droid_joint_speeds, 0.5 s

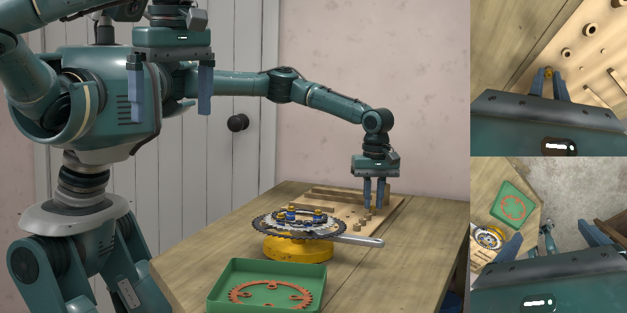R joints 147 57 -129 83 -63 105 -138, 436 -400 1206, 0 1 -100, -39 -92 0, 110. L joints 88 47 -102 66 94 -77 -43, 558 370 892, 0 0 -100, -88 -48 0, 18. Torso joints 405. Base. Camera 945 -1261 1339, -42 89 -20, 90 43 1

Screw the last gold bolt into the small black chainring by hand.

[0.00, 0.00, 0.00, 0.00, 0.00, 0.00, 0.00, 0.00, 0.03, 0.01, 0.01, 0.01, 0.00, -0.03, 0.01, 0.92, 0.000, 0.000, 0.000, 0.000]
